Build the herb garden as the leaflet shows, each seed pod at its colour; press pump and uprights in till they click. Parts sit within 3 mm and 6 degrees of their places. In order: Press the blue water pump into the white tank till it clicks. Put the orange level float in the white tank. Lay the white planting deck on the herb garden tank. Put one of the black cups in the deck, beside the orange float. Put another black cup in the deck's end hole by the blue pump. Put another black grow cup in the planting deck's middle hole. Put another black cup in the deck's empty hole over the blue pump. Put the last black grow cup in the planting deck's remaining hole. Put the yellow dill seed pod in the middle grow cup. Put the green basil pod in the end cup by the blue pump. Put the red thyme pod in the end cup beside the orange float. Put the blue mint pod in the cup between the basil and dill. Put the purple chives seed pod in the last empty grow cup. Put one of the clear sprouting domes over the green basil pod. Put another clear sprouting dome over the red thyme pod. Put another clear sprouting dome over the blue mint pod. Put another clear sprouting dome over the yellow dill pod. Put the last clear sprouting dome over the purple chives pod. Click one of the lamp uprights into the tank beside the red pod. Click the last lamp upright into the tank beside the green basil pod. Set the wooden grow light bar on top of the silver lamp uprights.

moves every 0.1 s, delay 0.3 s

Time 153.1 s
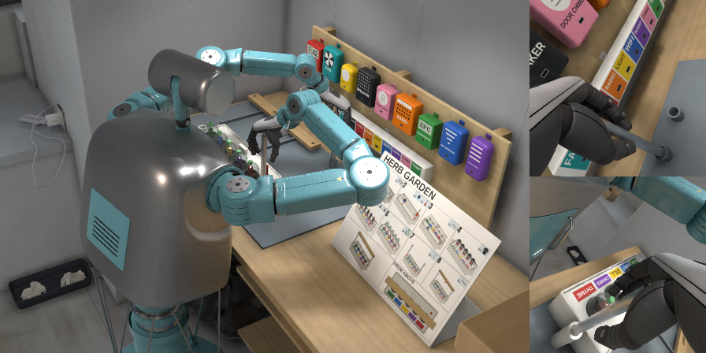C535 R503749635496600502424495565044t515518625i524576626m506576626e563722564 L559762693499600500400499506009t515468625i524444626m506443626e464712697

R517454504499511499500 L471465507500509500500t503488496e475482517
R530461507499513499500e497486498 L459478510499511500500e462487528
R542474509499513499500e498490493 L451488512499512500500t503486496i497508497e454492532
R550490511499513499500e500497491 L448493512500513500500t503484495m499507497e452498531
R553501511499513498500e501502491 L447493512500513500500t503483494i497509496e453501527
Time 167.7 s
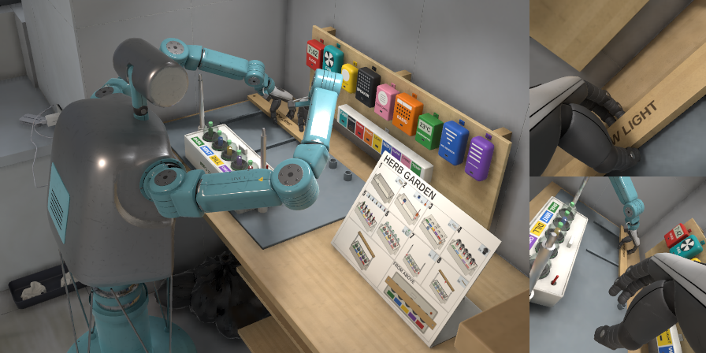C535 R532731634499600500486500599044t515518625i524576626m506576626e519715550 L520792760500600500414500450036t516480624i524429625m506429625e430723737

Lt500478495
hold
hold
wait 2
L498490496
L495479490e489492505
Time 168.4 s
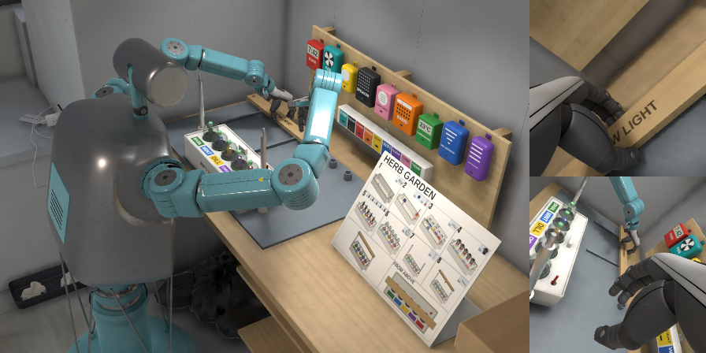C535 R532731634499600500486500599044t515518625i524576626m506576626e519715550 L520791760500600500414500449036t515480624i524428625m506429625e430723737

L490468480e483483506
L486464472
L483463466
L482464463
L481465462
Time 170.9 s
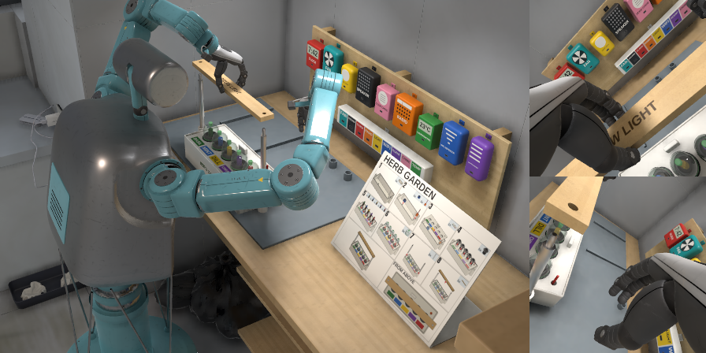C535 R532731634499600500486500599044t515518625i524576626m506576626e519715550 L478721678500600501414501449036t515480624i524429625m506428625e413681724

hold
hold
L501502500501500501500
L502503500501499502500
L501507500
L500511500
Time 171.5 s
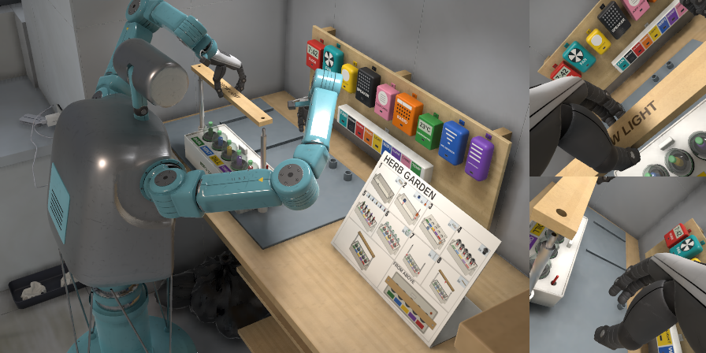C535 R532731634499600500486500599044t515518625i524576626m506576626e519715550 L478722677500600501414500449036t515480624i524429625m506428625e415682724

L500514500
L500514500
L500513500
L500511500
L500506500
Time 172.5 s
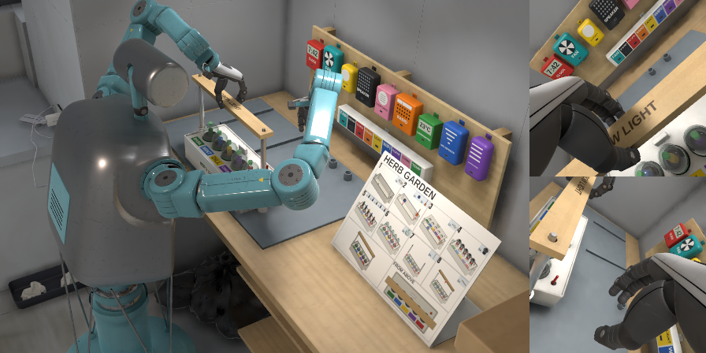C535 R532731634499600500486500599044t515518625i524576626m506576626e519715550 L478731677498600501414499449036t515480624i524429625m506428625e417685725

Lt501500500i500501500m500501500
Lt500501500i500499500m500499500
Lt500501500i500498500m500498500
Lt500501500i500498500m500498500
Lt500502500i500497500m500497500
Lt500508500i500492500m500492500
L500498500t500512500i500487500m500487500
L500490501t500514500i500485500m500485500
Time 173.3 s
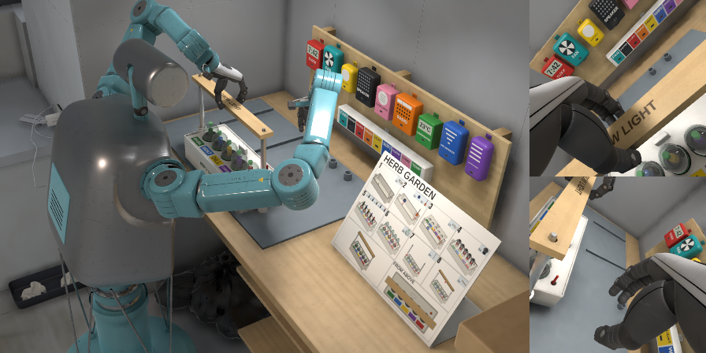C535 R532731634499600500486500599044t515518625i524576626m506576626e519715550 L478731677498600502414500449042t515483625i524426625m506425626e417685725

L502479501500502500500
L506467504499505499500e492494498
L511459506499509499500
L516457510499510499500
L520461512499510500500
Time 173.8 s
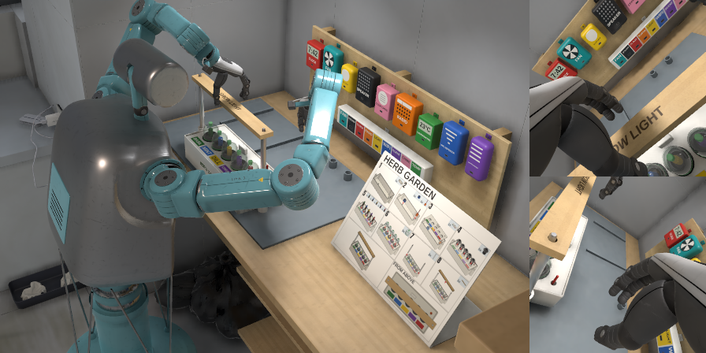C535 R532731634499600500486500599044t515518625i524576626m506576626e519715550 L479723678499600502413500451074t515498625i524409625m506409626e416683725

L520471512499508500500
L516480509500506499500
L508490505
L503497502
hold
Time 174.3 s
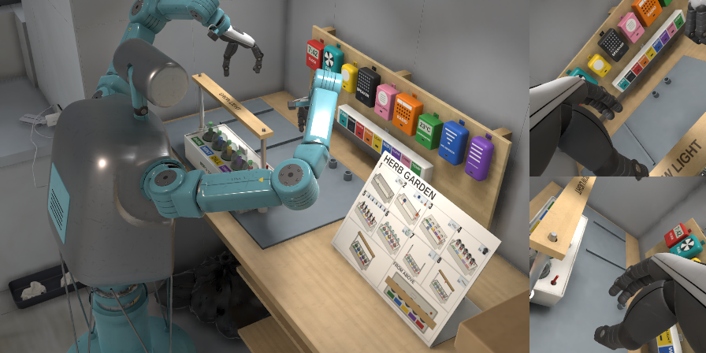C535 R532731634499600500486500599044t515518625i524576626m506576626e519715550 L488706683499600500406499466075t515499625i524409625m506409626e417683724

hold
hold
hold
hold
hold
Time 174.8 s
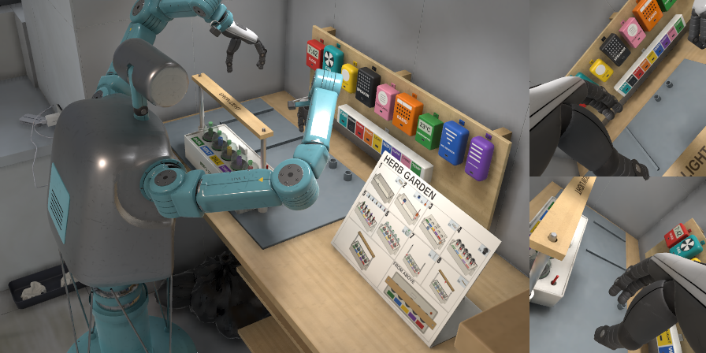C535 R532731634499600500486500599044t515518625i524576626m506576626e519715550 L489705683500600500406500466075t515499625i524409625m506409626e417683724

hold
hold
hold
hold
hold
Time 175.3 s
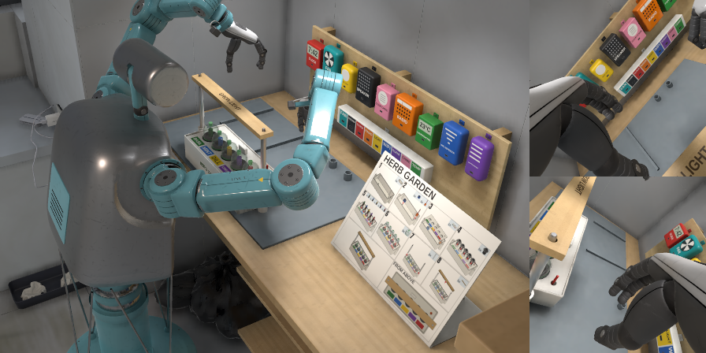C535 R532731634499600500486500599044t515518625i524576626m506576626e519715550 L489705683500600500406500466075t515499625i524409625m506409626e417683723

done
